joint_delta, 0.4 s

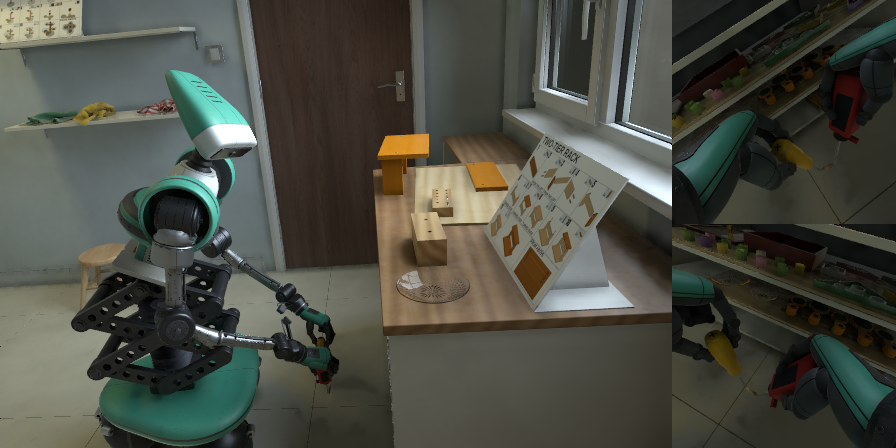R joints 11 7 -20 81 15 -16 17, 455 -51 266, 6 42 -90, 100 -2 5, 27, tips -4 25 121, 22 58 123, 5 74 125, -13 77 121, -28 69 109. L joints 17 18 -33 83 9 -17 17, 464 57 276, 8 -25 -97, -94 31 -16, 16, tips 15 -30 124, 24 -64 126, 4 -58 124, -10 -43 56, -22 -42 50. Torso joints 24. Base. Camera 478 -1428 1291, 5 93 -36, 99 -8 -9

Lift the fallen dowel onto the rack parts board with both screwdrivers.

R465514506635458407549485t513544481i499494497m501478491r500492498l506499499 L479532516625512412511485t507457476i495534481m501514493r500500500l501500501 B500500500
